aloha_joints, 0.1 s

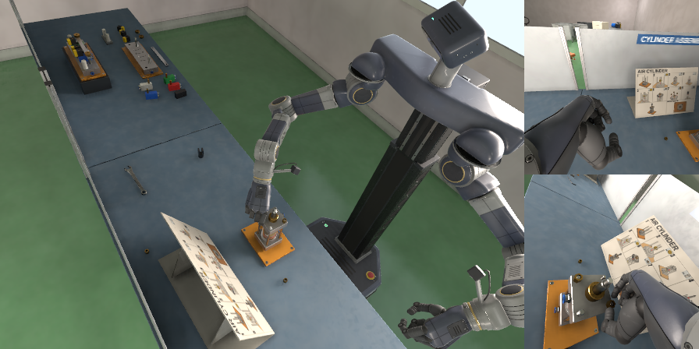R joints 40 57 -75 85 63 -64 -13, 547 -96 147, -1 0 -100, 66 75 0, 9, tips 17 30 106, 18 64 108, 6 44 74, -10 40 66, -22 39 59. L joints 88 68 -64 88 96 -72 15, 484 399 311, 10 -61 -79, -98 -18 1, 9, tips 18 -30 106, 18 -64 107, 6 -43 74, -10 -40 66, -22 -39 59. Torso joints 641. Base. Camera 999 371 1122, -44 -48 -76, -82 57 11
[1.529, 1.195, -1.124, 1.532, 1.682, -1.254, 0.261, 0.09, 0.018, -0.030, 0.106, 0.018, -0.064, 0.107, 0.006, -0.043, 0.074, -0.010, -0.040, 0.066, -0.022, -0.039, 0.059, 0.691, 0.996, -1.304, 1.477, 1.102, -1.113, -0.221, 0.10, 0.017, 0.030, 0.106, 0.018, 0.064, 0.108, 0.006, 0.044, 0.074, -0.010, 0.040, 0.066, -0.022, 0.039, 0.059, 0.641, 0.000, 0.000, 0.000]

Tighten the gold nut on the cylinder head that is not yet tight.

[1.529, 1.195, -1.124, 1.532, 1.682, -1.254, 0.261, 0.09, 0.018, -0.030, 0.106, 0.018, -0.064, 0.107, 0.006, -0.043, 0.075, -0.010, -0.040, 0.066, -0.021, -0.039, 0.059, 0.648, 1.031, -1.262, 1.339, 1.346, -1.171, -0.639, 0.09, 0.018, 0.030, 0.106, 0.018, 0.065, 0.108, 0.006, 0.043, 0.073, -0.010, 0.040, 0.066, -0.022, 0.039, 0.059, 0.641, 0.000, 0.000, 0.000]
